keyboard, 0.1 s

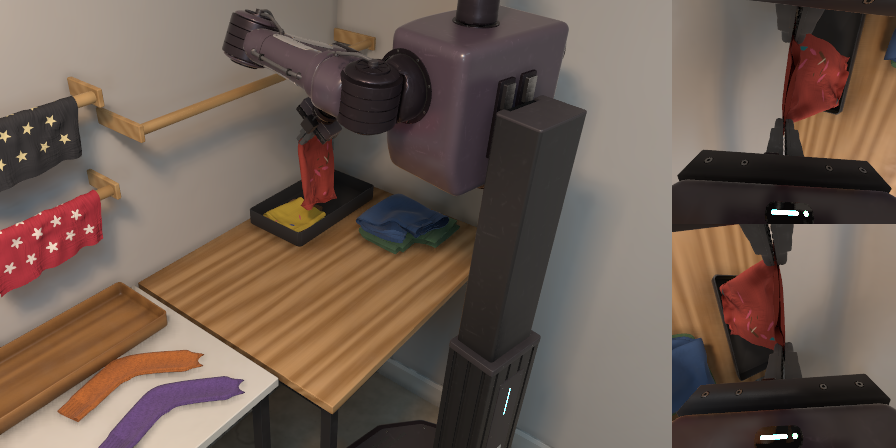R 6 700 1570, -53 78 35, -61 -63 48, 3. L -66 699 1478, -43 77 46, 61 63 -48, 2. Base. Camera 1822, 1 54 84, 100 -3 0

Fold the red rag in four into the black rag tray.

R> x3 L> x2
